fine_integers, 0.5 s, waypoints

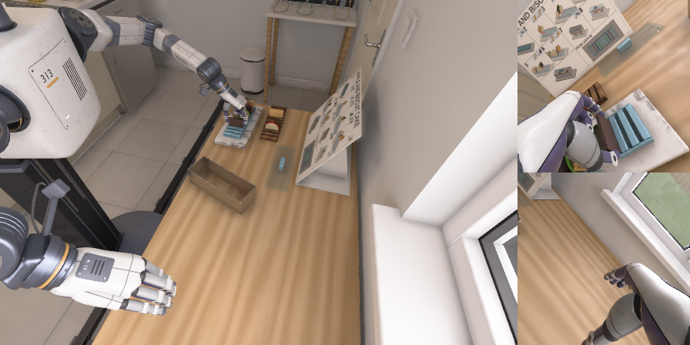R 369 -432 250, 0 0 -100, 100 0 0, 96, tips 15 -12 123, 21 106 124, 4 106 125, -13 107 122, -28 104 102. L 524 291 63, 0 -1 -100, -95 31 0, 39, tips 15 -10 124, 15 -83 125, 6 -45 63, -10 -43 56, -22 -42 51. Base. Camera 562 -599 732, 5 67 -74, 100 -4 3
36919,-43203,24951,22204,22223,-8,9600,1492,-1203,12306,2112,10564,12424,394,10632,12533,-1255,10668,12163,-2814,10436,10223,52375,29068,6290,18475,-25366,86,3898,1497,-993,12444,1508,-8285,12528,645,-4498,6288,-974,-4343,5553,-2190,-4175,5063,0,0,0

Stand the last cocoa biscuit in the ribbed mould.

36916,-43202,24953,22203,22223,-6,9600,1492,-1200,12307,2112,10562,12425,393,10631,12533,-1256,10666,12164,-2814,10434,10224,52384,29057,6597,18473,-25372,99,5015,1491,-112,12440,1506,-9271,12524,645,-4398,6787,-974,-4143,5953,-2190,-3975,5463,-2,1,0
